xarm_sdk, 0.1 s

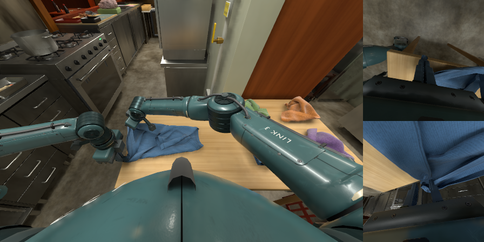R 512 241 829, 34 41 -84, -91 39 -18, 29. L 320 251 835, -1 0 -100, 100 -1 -1, 3. Base. Head 0 49. Camera 107 0 1306, 66 0 -75, 0 -100 0
right.set_servo_cartesian([512.2, 240.8, 828.8, -168.2, 30.4, -107.1])
right.set_gripper_position(222)
left.set_servo_cartesian([319.9, 251.4, 835.2, -179.7, 0.0, 89.6])
left.set_gripper_position(26)
base.move(0.0, 0.0, 0.0)
head.move(0.1, 48.8)

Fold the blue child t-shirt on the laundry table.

right.set_servo_cartesian([512.2, 241.8, 828.8, -168.2, 30.4, -107.0])
right.set_gripper_position(307)
left.set_servo_cartesian([320.4, 251.4, 835.4, -179.8, -0.1, 89.6])
left.set_gripper_position(10)
base.move(0.0, -0.3, 0.0)
